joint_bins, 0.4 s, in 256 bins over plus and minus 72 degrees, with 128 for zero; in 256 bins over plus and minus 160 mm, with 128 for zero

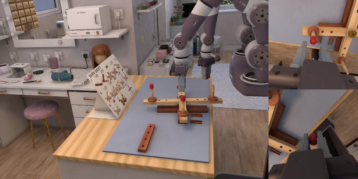R joints -10 2 40 129 -6 8 54, 270 -155 156, 0 -1 -100, -62 -78 1, 22. L joints -3 5 32 109 0 34 2, 377 176 225, -1 0 -100, -2 -100 0, 34. Torso joints 788. Base. Camera 269 1273 703, 28 -88 -40, -96 -27 -8

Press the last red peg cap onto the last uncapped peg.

88 122 119 127 128 144 189 0 128 128 128 128 128 128 128 92 128 128 128 128
